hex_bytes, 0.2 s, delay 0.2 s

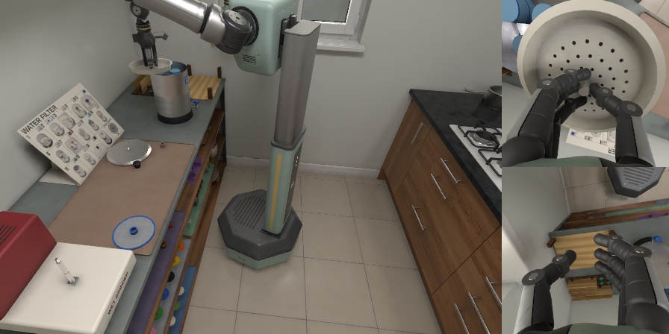R -107 502 1763, 0 100 1, -17 1 -99, 25, tips 0 -23 145, 23 21 147, 0 21 146, -23 20 146. L -449 522 1316, -2 100 5, 24 5 -97, 11, tips 0 14 144, 23 -2 145, 0 -15 148, -23 -3 145. Base. Camera 1723, 2 66 75, 100 -3 0

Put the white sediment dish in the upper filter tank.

800800800800800800CCA8008008008008008008008008008008008008AF65E87B80E8138E1FFF800800800800800800800800800800800800800800800
